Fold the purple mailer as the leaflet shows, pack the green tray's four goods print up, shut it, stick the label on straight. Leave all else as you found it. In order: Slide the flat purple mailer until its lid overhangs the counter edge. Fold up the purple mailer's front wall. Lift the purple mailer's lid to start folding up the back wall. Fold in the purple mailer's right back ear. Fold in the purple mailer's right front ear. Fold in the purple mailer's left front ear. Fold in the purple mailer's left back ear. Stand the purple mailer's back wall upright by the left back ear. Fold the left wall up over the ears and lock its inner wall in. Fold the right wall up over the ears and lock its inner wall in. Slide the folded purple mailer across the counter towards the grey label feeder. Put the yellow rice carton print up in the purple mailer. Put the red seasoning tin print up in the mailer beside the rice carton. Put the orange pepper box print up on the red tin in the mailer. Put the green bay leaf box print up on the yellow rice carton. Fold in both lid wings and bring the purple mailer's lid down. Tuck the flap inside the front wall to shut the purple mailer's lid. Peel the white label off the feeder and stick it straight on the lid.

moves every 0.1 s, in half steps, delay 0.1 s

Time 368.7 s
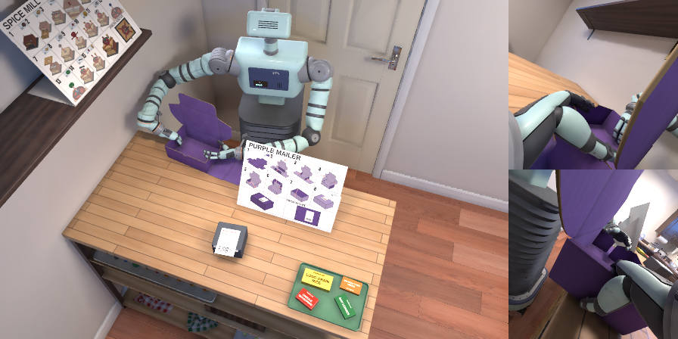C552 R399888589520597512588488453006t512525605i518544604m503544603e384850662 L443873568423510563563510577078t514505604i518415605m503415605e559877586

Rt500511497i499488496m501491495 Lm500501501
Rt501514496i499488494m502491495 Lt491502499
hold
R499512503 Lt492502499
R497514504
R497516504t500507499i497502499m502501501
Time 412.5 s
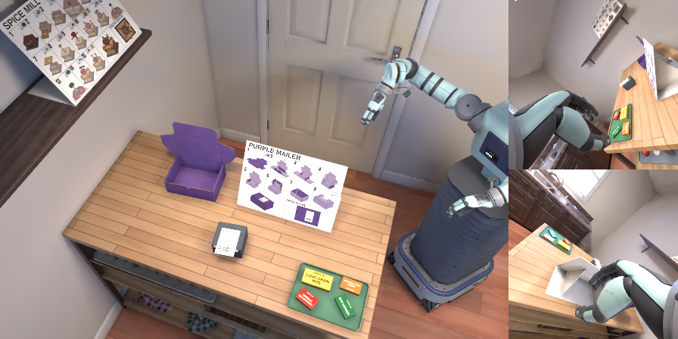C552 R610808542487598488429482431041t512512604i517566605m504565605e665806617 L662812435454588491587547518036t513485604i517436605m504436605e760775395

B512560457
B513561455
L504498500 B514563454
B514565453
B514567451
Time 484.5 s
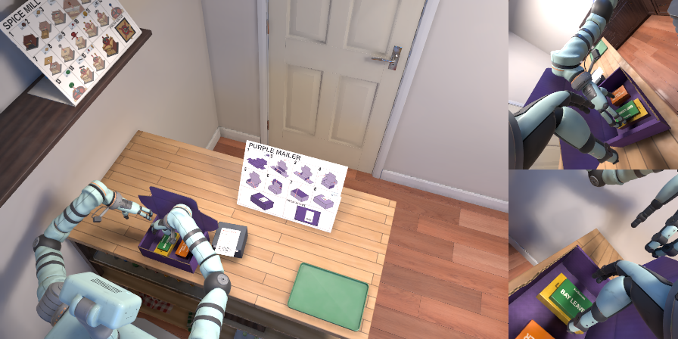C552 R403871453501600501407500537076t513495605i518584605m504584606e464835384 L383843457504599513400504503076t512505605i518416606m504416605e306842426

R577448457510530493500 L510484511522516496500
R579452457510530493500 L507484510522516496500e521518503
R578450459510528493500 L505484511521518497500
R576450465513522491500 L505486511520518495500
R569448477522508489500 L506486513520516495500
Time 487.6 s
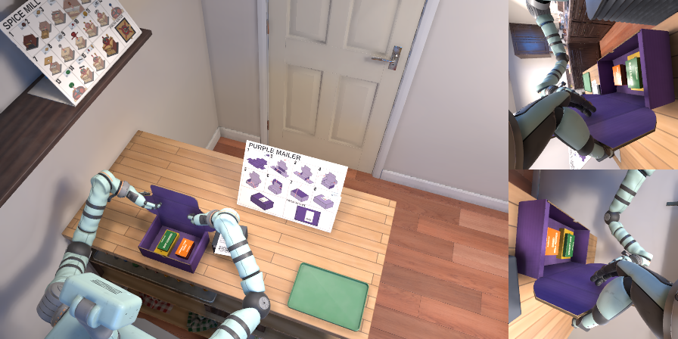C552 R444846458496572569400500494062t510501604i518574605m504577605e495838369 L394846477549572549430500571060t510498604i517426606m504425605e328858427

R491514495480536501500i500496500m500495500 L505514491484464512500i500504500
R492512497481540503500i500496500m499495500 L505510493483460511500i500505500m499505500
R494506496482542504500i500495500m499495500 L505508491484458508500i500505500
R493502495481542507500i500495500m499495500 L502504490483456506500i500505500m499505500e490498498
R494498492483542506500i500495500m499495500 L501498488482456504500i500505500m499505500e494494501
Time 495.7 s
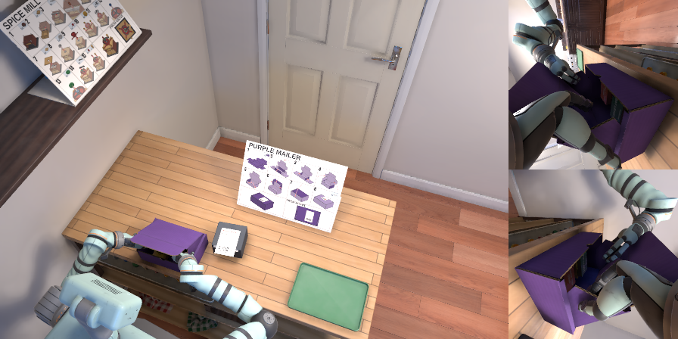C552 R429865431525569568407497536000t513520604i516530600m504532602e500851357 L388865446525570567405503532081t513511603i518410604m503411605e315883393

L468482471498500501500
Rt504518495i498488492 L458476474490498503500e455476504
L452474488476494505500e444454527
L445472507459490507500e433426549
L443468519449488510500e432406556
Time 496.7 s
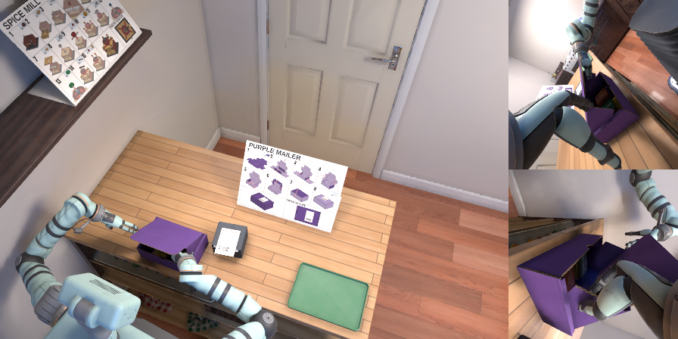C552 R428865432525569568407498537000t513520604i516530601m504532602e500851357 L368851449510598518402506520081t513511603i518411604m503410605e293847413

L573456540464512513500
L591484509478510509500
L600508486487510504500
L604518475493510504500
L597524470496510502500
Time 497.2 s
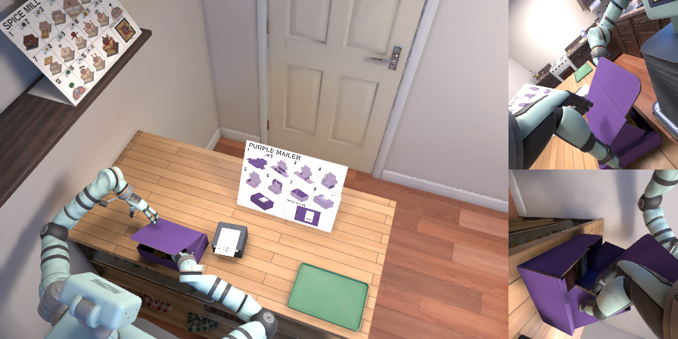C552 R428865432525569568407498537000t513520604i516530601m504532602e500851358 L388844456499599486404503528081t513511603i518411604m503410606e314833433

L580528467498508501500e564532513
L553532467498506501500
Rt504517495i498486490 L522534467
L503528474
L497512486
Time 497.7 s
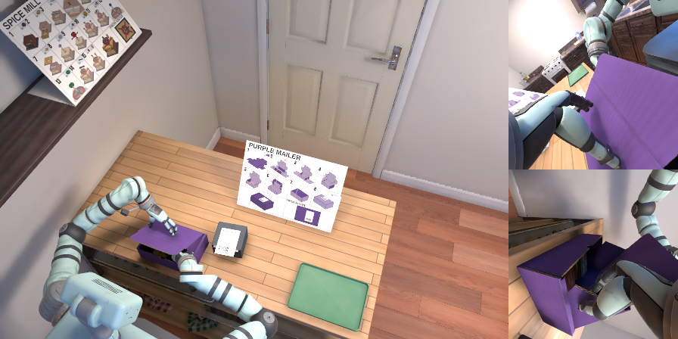C552 R429865432525569568407497536000t513521604i516530601m504532602e500851358 L405852448495598483406501533081t513511603i518411604m503410606e327839436

hold
Rt503512497i498490493m500501500
hold
Rt501507499i499494497
Rt500501500i500499500m500499500 Lt501500500
Rt500499500i500501500m500499500
Rt500499500m500501500
Rt500498500i500501501m500502500
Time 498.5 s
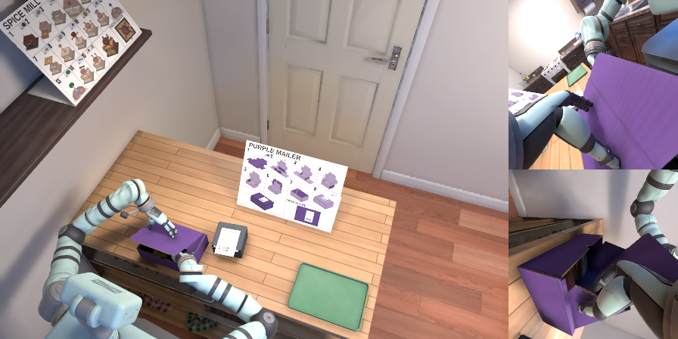C552 R429865432525569568407497536001t513519604i517532601m504533603e500851358 L405854447496598483406502534081t512511603i518411604m503410606e326841435

Rt500498500i500502501m500503500 Lt501499500
Rt500494500i500514503m500514502 L500498496
Rt500491500i501527504m500524503
Rt500487500i501531503m500526502 Lt502499501
Rt500485500i501527501m500523501
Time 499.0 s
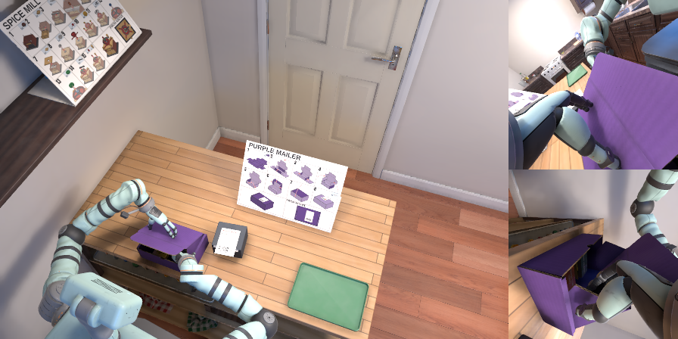C552 R429865432525569568407497536026t513512604i517550605m504551605e500851358 L405854447496598483406501534081t512511603i518411604m503410606e326841435

Rt500484500i500521499m499521500
Rt500484498i500519499m499521500 Lt502498500
Rt500489499i500515500m499521500
Ri500510500m500515500
Ri500507499
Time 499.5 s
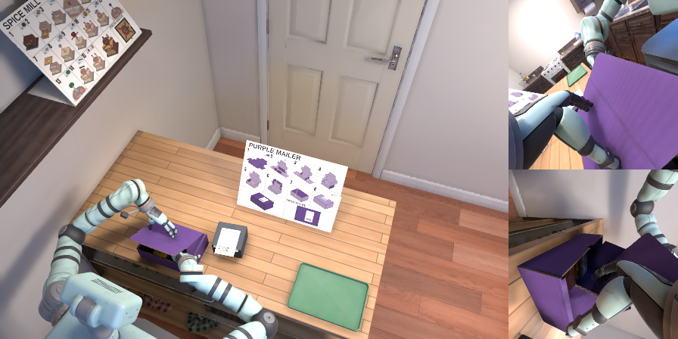C552 R429865432524569568407497536081t513490603i518584605m503584606e500851358 L405854447495598483406501534081t512511603i518411604m503410606e326841435

Ri500504499 Lt502498501
Lt502497501
Lt503496501
Lt503495501
hold
Lt502496501
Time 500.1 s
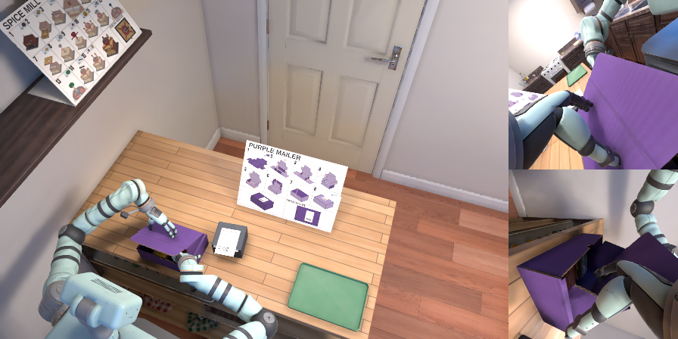C552 R429865432524569568407497536081t513489603i518589604m504589605e500851358 L405854447495598483406501534081t513508603i518411604m503410606e326841435

hold
R503494487 Lt501498500
R505488469
R510480457496500502500
R519476453488502508500 Lt501499500
R533472459476506514500 Lt501498500
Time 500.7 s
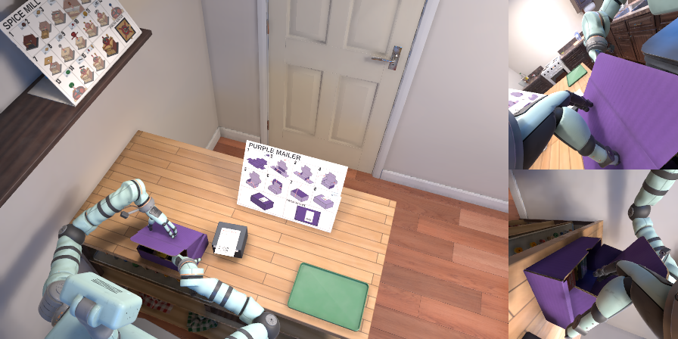C552 R430863426524570567407497536081t513489603i518589604m504589605e503850355 L405854447495598483406501534081t513507603i518411604m503410606e326840435

R549468469463510520500
R560466477452512526500
R564466480450514529500
R549460482458518528500 L500504496
R522452487475522521500 L497510490
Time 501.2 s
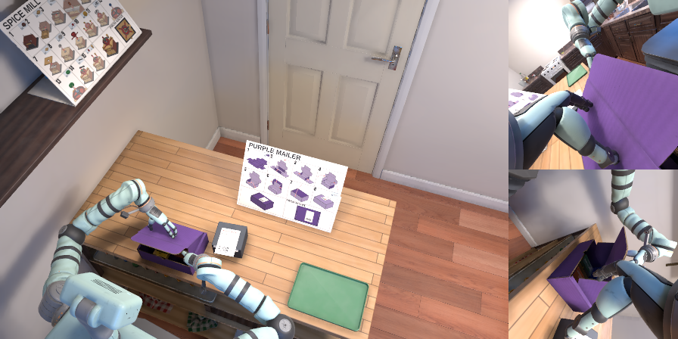C552 R441857418514590540411494545081t513489603i518589604m504589605e514835348 L405854447495598483406501534081t513506603i517411604m503410606e326840435

R502448490486526518500e504470500 L496514487
R496448491490528516500 L493516486
R493448490492528515500 L496516487
R495450489492528515500 L496518487i501500500
R496458493493524512500 L499504494
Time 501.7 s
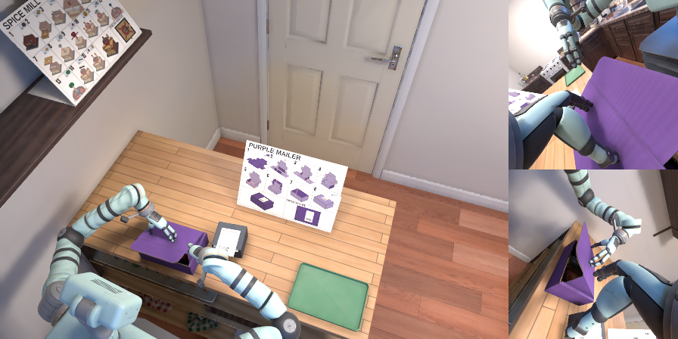C552 R445843414501598519428487568081t513489603i518589604m504589605e517824347 L404858444495598483406501534081t513506603i517411604m503410606e325843434

R496472496496514506500 L504478512t502499501
R496482497499506503500 L509460527
R495486498499504503500 L513454536
R495486498499504503500 L517458547i499500500
R495488498499504503500 L520464559501500497500t499504500e549474518
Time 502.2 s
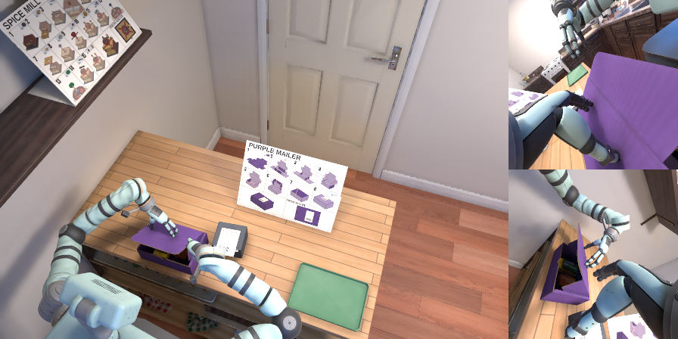C552 R443836413497599516438486577081t513489603i518589604m504589605e517818348 L406853449495598483406502534081t515505604i518411604m503410606e328839436

R495488498501504502500 L508478570503498492500t498505499e538490510
R495486498501504502500 L481502579507498479500
R495484498499506503500 L458522578511498468500
R492486497499506503500 L452540570512496465500
R492486497499504503500 L468552549510496471500t500501500
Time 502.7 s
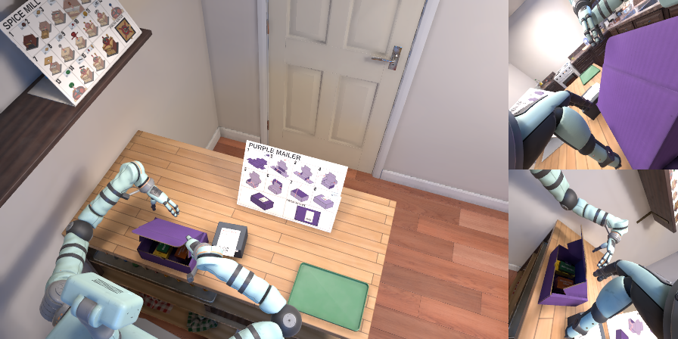C552 R442833413495599515442485580081t513489603i518589604m504589605e516815349 L405851469510599486407514533081t513510603i517411604m503410606e333839437

R495486498499504503500 L501556520505498484500
R497486499502504504500 L527556496
R499488498502504504500 L537554484502498499500
R496486497499504503500 L537550480
R494486496499504503500 L532546480
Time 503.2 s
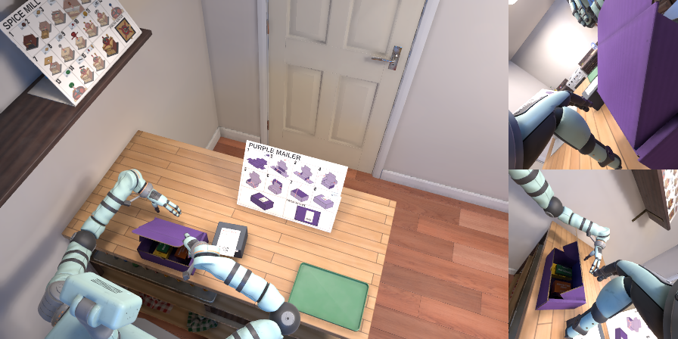C552 R441830413493599515446483583081t513489603i518589604m504589605e516813350 L406867475524597490409526532081t513511603i517411604m503410606e334851433

R492486497499506503500 L523542480
R495486498499506503500 L510530479
R497488499 L500518482
L497506490
Li501500500
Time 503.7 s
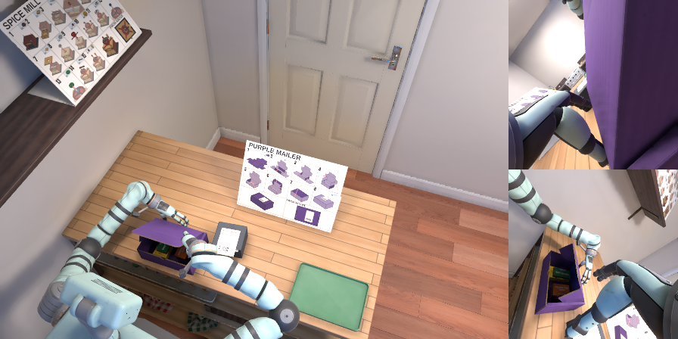C552 R439827414491599515450483585081t513489603i518589604m504589605e515810351 L411877470525597491409526532081t513511603i517411604m503410606e336858429

hold
R498498496
hold
hold
Li502501500
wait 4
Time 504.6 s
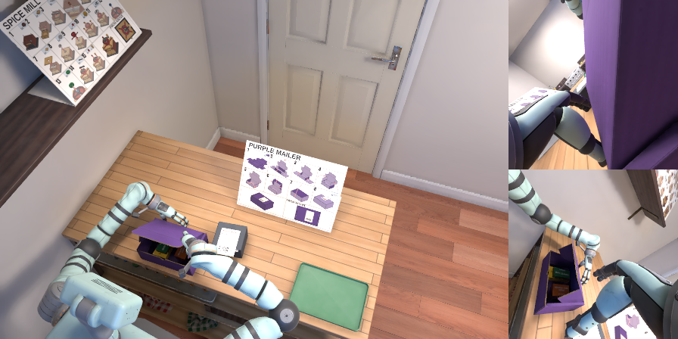C552 R439827413491599515450483585081t513489603i518589604m504589605e515810351 L411877470525597491409526532081t513511603i518411604m503410606e336858429

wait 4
Li500501500
Li500502500
Li500503501
Li500504501
Li500505501
Li500506501
Li500505501
Li500506502
Li500507502
hold
Li500503500
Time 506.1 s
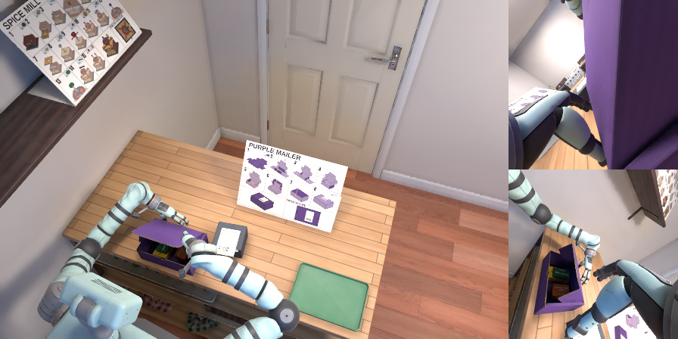C552 R439827413491599515450483585081t513489603i518589604m504589605e515810351 L411877470525597491409526532081t513511603i517421606m503410606e336858429

Li501500500
hold
Li500499500
Li500498499
R491498500503504501500t500508501i500497501m500497500
R459502507513520503500t500510501i500491501m500491500 Li500498500
R425504515520534504500i500490501m500490500e456492564
R409504518524538504500t500505500i500495500m500495500e432490585
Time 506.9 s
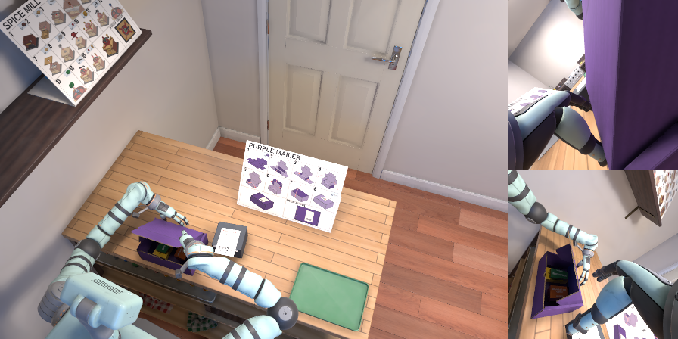C552 R437827414492598517453481586081t513493604i518587605m504588605e513810354 L411877470524597491409526532081t513511603i517422606m503410606e336858429

R406504517527538505500i500501500m499500500 L498498501i501500500
R406504517526538507500i500499500m500498500
R408504517526538507500m500498500 Li501496499
R413506518527536505500i500498500 Li500491498
R424510522529534504500 L501496497i500491498
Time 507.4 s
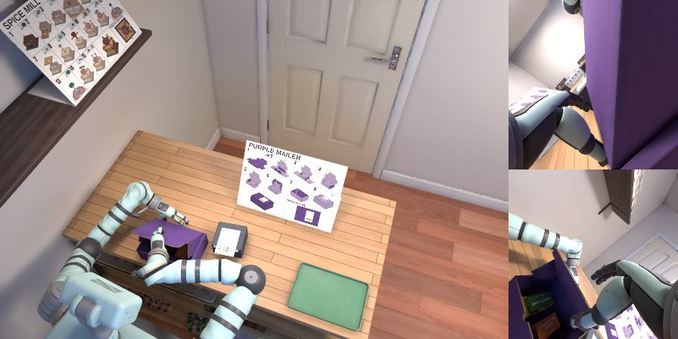C552 R413829421497591540488460591067t513500604i518580606m503580605e488803377 L411878470525597491409526532081t513511603i518421606m503410606e336858429

R458520528532522502500
R494530532533508499500 L502496499
R515532535533502499500
R519532535533500499500 Li500499500
R517534534532500497500
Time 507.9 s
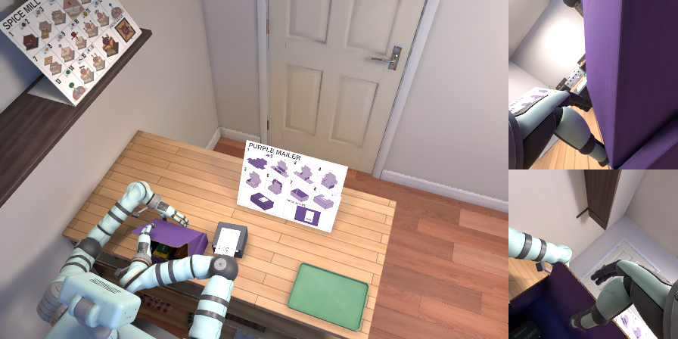C552 R401836431506574567506432573066t513500604i518578606m503579605e471807385 L411877471525597491409526532081t513511603i518412604m503410606e337857429

R511530530530500497500
R506514517
R503502501504498500500 L499496498
hold
R503496496500500500500
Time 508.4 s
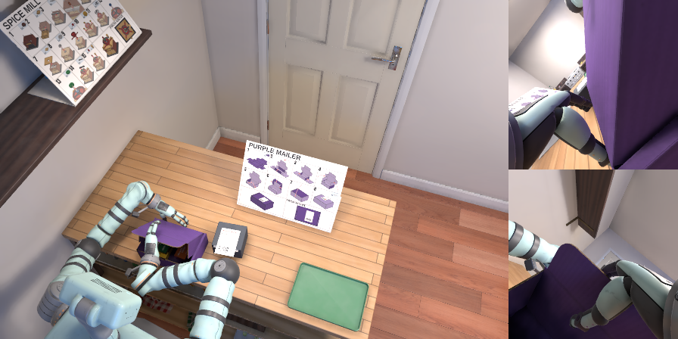C552 R404842438507559580505419559066t513500604i518578606m503579605e471813385 L411877471525596491409526532081t513511603i518411604m503410606e336857429

Rt500505501i500498500m500497500
Rt500511501i500492500m500491500
Rt500513500i500489500m500488500
Ri500490500m500488500
Rt500509500i500489500m500488500
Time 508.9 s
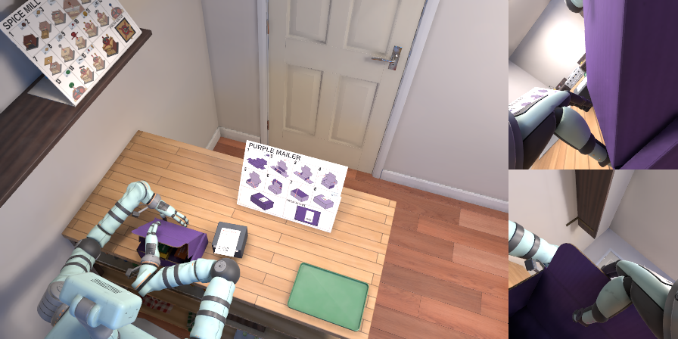C552 R404842438507559580505419559050t513509605i518572606m503571605e471813385 L411877471525597491409526532081t513511603i518411604m503410606e336857429

Rt500510500i500488500m500488500
Rt500509500i500494500m500494500
Rt500503500i500494500m500495500
Ri500497500m500499500
Rt500506498i500493498m500496499
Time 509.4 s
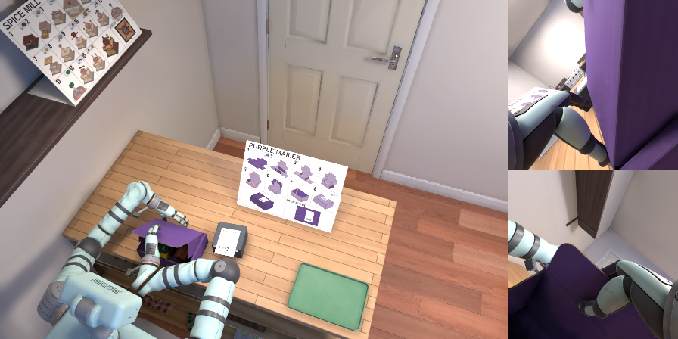C552 R404842438507559580505419559024t513521605i518559606m504557606e471813385 L411877471525597491409526532081t513511603i518411604m503410606e336857429

Rt500502500i500499500m500499500
hold
hold
hold
R501498497506500499500
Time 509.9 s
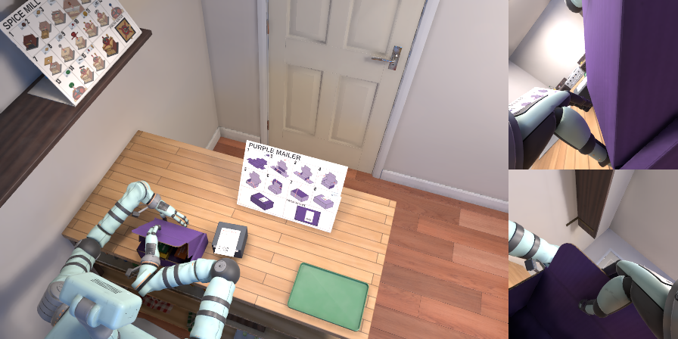C552 R404842438507559580505419559020t513523605i518556606m504555606e471813385 L411877471525597491409526532081t513511603i518411604m503410606e336857429

R501498497528500497500e502544499
R501500497549500496500e502584495
R504502498558500496500e499592489
R504502498560500495500e494582487
R503504501560500495500t500501500e490576485
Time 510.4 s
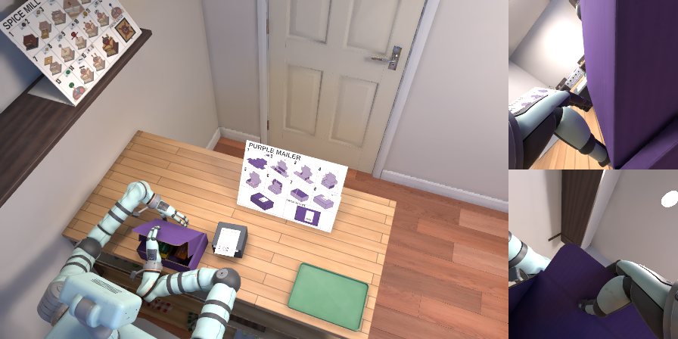C552 R404841439508532594503405532021t513522605i518556606m504555606e471827384 L411877471525597491409526532081t513511603i518411604m503410606e337857429

R503504501555500495500i500499499e488566484
R502502499534498497500t500503499
Rt500504499
R502498499504500500500t501505499
Rt501505499
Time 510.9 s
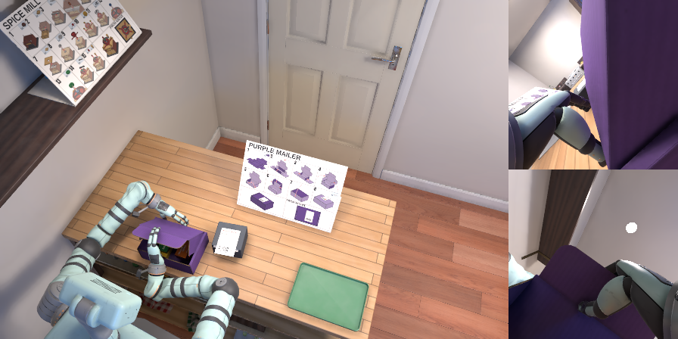C552 R404841439508496600499400496023t512520605i518556605m504555606e469840381 L411877471525597491409526532081t513511603i517411604m503410606e337857429

Rt501506499i500498500
R503498501 Li502500500
R502500504t501505499i500499500m500499499
R500502504504498500500t501508498i500497499m500497499e498512496
R499506507t502511498i500495499m500496499e497516495 Li502500500
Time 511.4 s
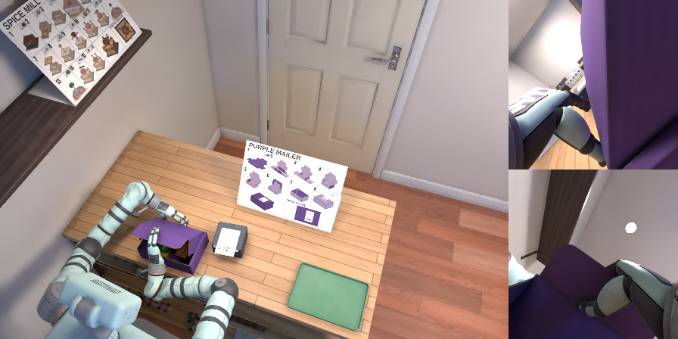C552 R404841440508496600500400496022t512521604i518556605m504555605e469841381 L411877471525597491409526532081t513511603i517411604m503410606e337857429

R498506510i499494498e496514497 L501498497
R500504509504500498500t502510498m500498499 Li503499500
Rt502505499i500497500
Rt501501499i500500501m500501500
Rt501499500i500501501m500502501 Lt501499501
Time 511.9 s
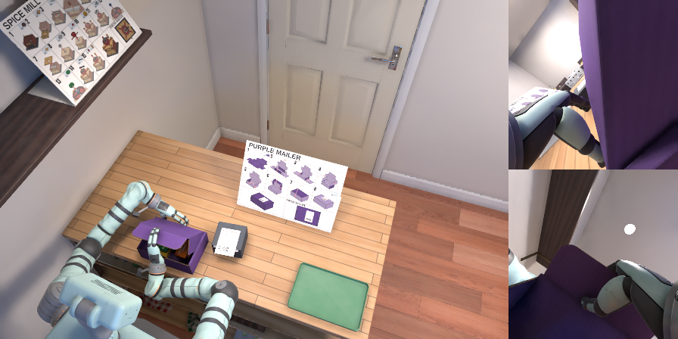C552 R404842441507493600499400493012t512528603i517553604m504551604e468844381 L411877471525596491409526532081t512511603i517412604m503410606e337857430

Rt500497500i500502500 Li503499500
R501500502t500499500i500501500 Lt502499500
R499504503t500501500i500499500m500499499 Li503499500
R497508504500500500500t500501500i500499500m500500499 Lt502498501
R497508504t500499500i500500499m500501499 Li503499500
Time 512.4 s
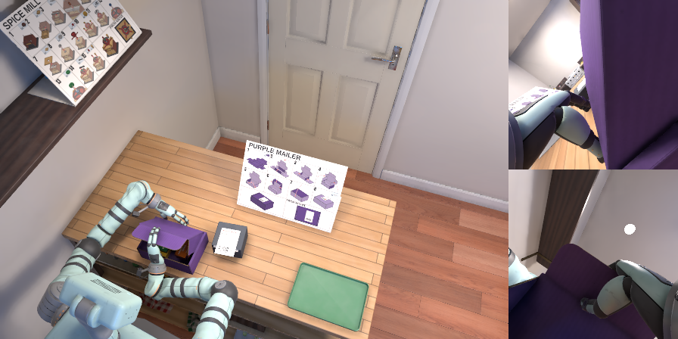C552 R403843441507493600499400493015t512526603i517556605m504552604e468844381 L411877471525596491409526532081t512511603i518411604m503410606e337857430

R497510504t500498500i500501500m500502500
R498510505500502500500t500497500i500502500m500503500
R497510508t500492501i500508501m500510501 Lt503500500
R497510508t500486501i500515500m500517501 Lt503501500
R496510506t500481501i500522499m500523500
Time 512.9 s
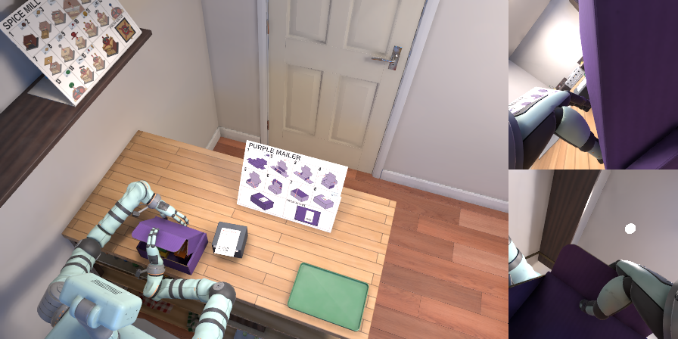C552 R402846441508494600500400494027t512521604i518561605m504559604e466846380 L411877471525596491409526532081t512508604i519411604m503410606e337857430

R496510506t500479500i500526497m500526499 Lt503502499
R498510505t500480500i500527495m500528497 Li501498499
R498508505t500483499i500521494m500526496 Lt504502499
R498508505i500513494m500519496 Li500498499
R501508506i500503498 Lt505502499
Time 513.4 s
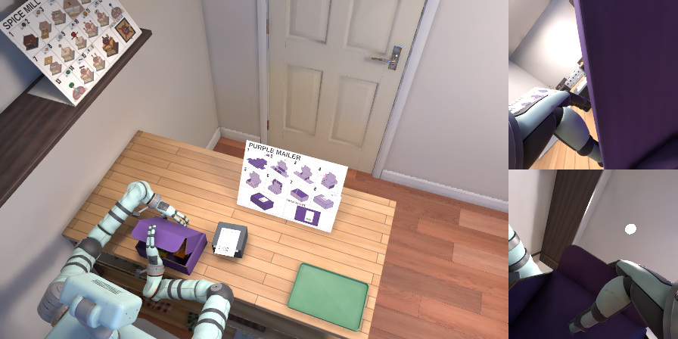C552 R401848442508494599500400494081t512493604i518599599m503599602e464848380 L411877471525596491409526532081t513510603i519412605m503410606e337857430

R502508508i500498500m500502499 Li500497499
R504508509502500499500i500496501m500496502 Li500497499
R504508509i500496501m500493503
R504506509502500499500i501497501m500491503 Lt502500500
R504506509i501498500m500491503e495514494 Lt502499500i499499499
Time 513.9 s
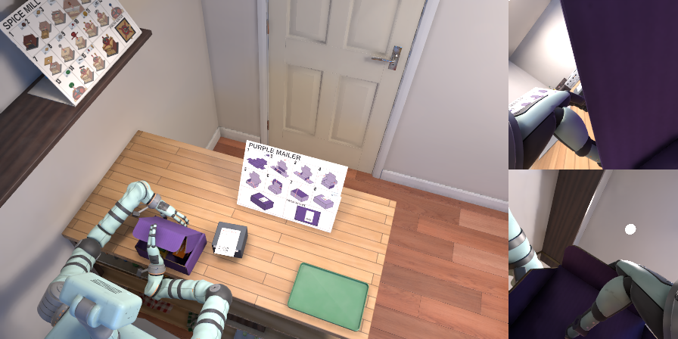C552 R401851444508493599499400493081t512489603i517593603m503600603e463849379 L411877471525596491409526532081t514511602i519410604m503410606e337857430

R504504509503502501500i501499500m500492502e495514494 Lt504499500
R506504508m500494502 Lt502499500i499500500
R504502509502500499500i500501499m500495501 Lt503499500
R505500511m500498500 Lt501498500
R505500511 Lt503498501
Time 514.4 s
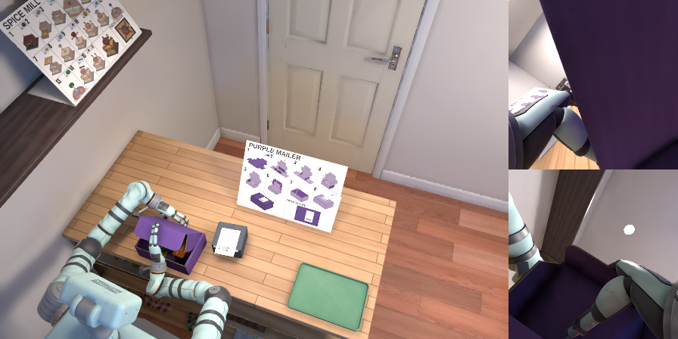C552 R402852447508491599499400491081t512490603i518588605m503589606e462851379 L411877471525596491409526532081t513511602i517410604m503410606e337857430

R505500511m500501500 Li501500500
R505500511502500499500 Lt502498500
R505500511i500502499 Lt500498500
R505500511e497510495 Lt500498500i501500500
R505500511500500500500 Lt504499500
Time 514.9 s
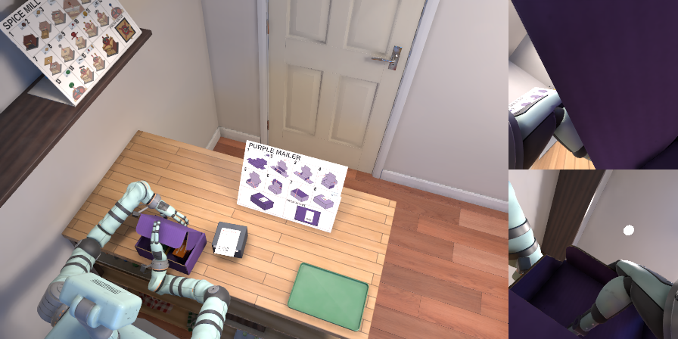C552 R403852449508489599499401489081t512490603i518590604m503591605e461851379 L411877471525597491409526532081t512509602i517411604m503410606e337857430

Li501500500
R508500494496494500500m500497500 Lt502498500
R515494468483480502500 Lt504499500
R515488446470474502500i500499500 Lt505499500
R505484433460480500500 Lt504499500
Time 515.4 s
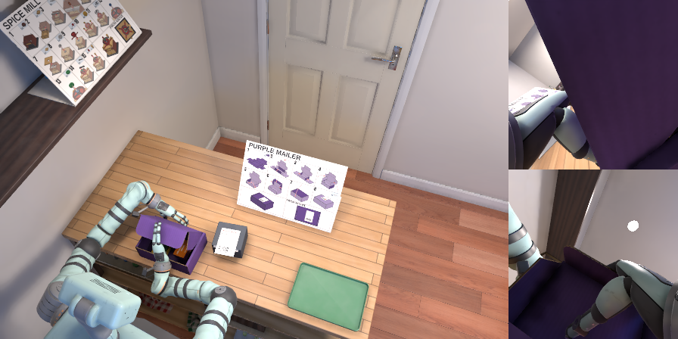C552 R404852446499499600500400499081t512490603i518589604m504590605e467850378 L411878471525596491409526532081t514507602i518410604m503410606e337857430

R486482431454488498500m500500501e544468498
R471480432452494497500m500501500e518480500 Lt501499500
R467478438449498496500i500504499e502496499 Lt498499500
R470470448449500496500i500503499e492502502 Lt499499500
R477454458451500495500e483496511 Lt502500500
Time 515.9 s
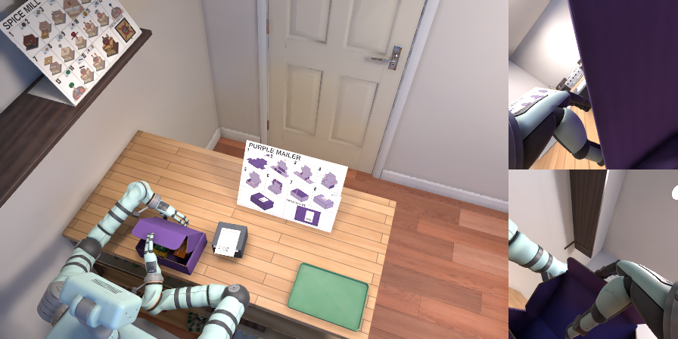C552 R399849428492544590497410544081t512490603i518588605m504590605e478844377 L411877471525596491409526532081t515506602i518410604m503410606e337857429

R484434477451500495500e476482519 Lt499503501
R491424500448500494500e470474521 Lt495504501i500501500
R503426528448500494500e476454523 Lt499504500
R511436550451500495500e495418525 Lt501502500
R518450564452500497500e511394522 Lt501501500i500499500
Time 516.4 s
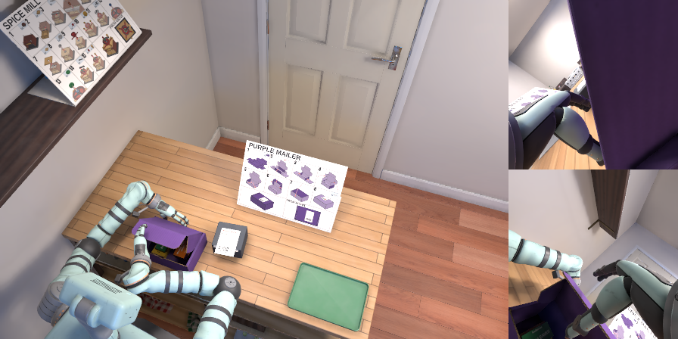C552 R396833428495581558492442581081t512490603i518589604m504590605e471838382 L411877471525597491409526532081t512510603i518412604m503410606e337857429

R523468569454500498500e509406513
R525488573459500498500e501428506 Lt501500500
R522502563468500498500e497456504 Lt500499500
R513502531
hold
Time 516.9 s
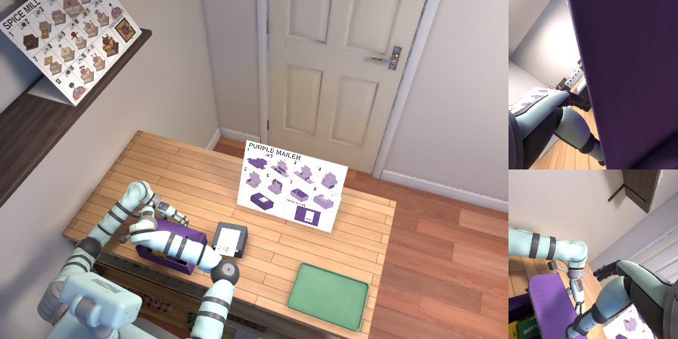C552 R401829445498597524491476597081t512490603i518589604m504590605e471816385 L411878471525597491409526532081t513510603i518410604m503410606e337857429

R503498496500500500500
hold
R501498497
Lt501501500
hold
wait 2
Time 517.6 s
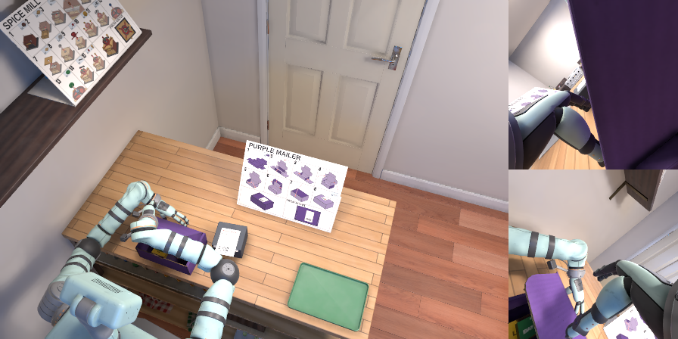C552 R401829446498597524491476597081t512490603i518589604m504590605e471815386 L411877471525597491409526532081t512511603i518410604m503410606e336857430

hold
hold
Lt501499500
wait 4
Lt501500499
Lt501499499
Lt500499500
Lt499501501
Lt499500501
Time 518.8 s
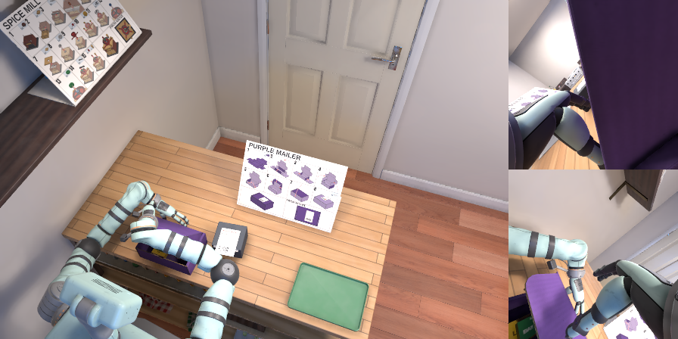C552 R401829446498597524491476597081t512490603i518589604m504590605e471815386 L411877471525597491409526532081t514509602i518410604m503410606e336857430

Lt500501500
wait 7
Lt501500499
Lt501499499
Lt501499500
Lt500500501
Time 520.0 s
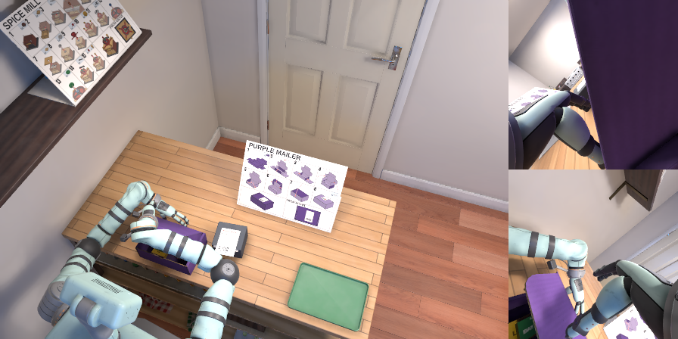C552 R401829446498597524491476597081t512490603i518589604m504590605e471815386 L411877471525597491409526532081t513510602i518410604m503410606e336857430

Lt499501501
hold
hold
hold
Lt501499500
hold
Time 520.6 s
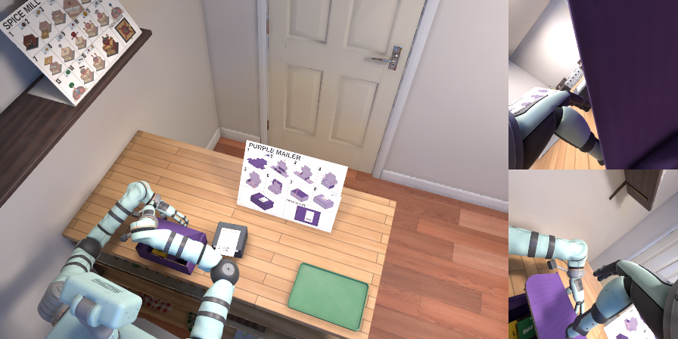C552 R401829446498597524491476597081t512490603i518589604m504590605e471815386 L411877471525597491409526532081t512511603i518410604m503410606e336857430

hold
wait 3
Ri501509496m500511498 Lt501500500
Ri502512494m500519494 Lt501499500
Ri502512494m500518494
Ri502512493m500514494
